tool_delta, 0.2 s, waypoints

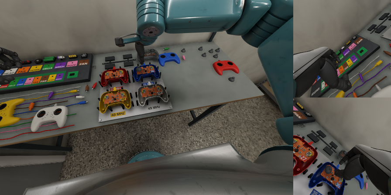R -25 297 379, 0 100 0, -19 0 98, 12, tips 16 27 124, 16 64 125, 6 44 68. L -458 259 248, 0 100 0, 19 0 -98, 28, tips 16 -17 107, 16 -77 108, 6 -43 74. Base. Camera 401, 0 86 51, 100 0 0

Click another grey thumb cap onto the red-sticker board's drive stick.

R423539494500500500502t500499500i500502500m500500503 L500500500t500500500i500500500m500500500 B500501500
